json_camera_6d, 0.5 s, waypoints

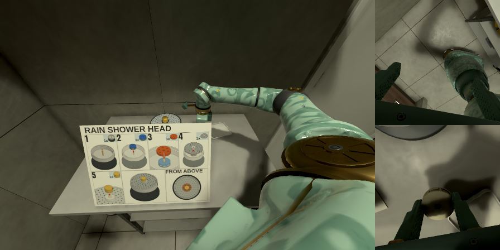R 69 28 678, 1 74 67, 12 -66 74, 43. L -470 233 32, 0 74 67, 76 -44 49, 110. Base. Head -41 42. Camera 545, 0 -74 -67
{"right": {"position": [0.069, 0.028, 0.678], "rotation": [-0.993, -0.077, 0.094, 0.121, -0.663, 0.739], "gripper": 0.043}, "left": {"position": [-0.470, 0.233, 0.032], "rotation": [-0.655, -0.506, 0.561, 0.755, -0.441, 0.485], "gripper": 0.110}, "base": [0.000, 0.000, 0.000], "head": [-0.716, 0.733]}

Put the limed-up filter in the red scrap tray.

{"right": {"position": [0.210, -0.071, 0.630], "rotation": [-0.993, -0.079, 0.090, 0.120, -0.658, 0.744], "gripper": 0.032}, "left": {"position": [-0.469, 0.233, 0.032], "rotation": [-0.655, -0.506, 0.561, 0.755, -0.440, 0.485], "gripper": 0.110}, "base": [0.000, 0.000, 0.000], "head": [-0.716, 0.733]}
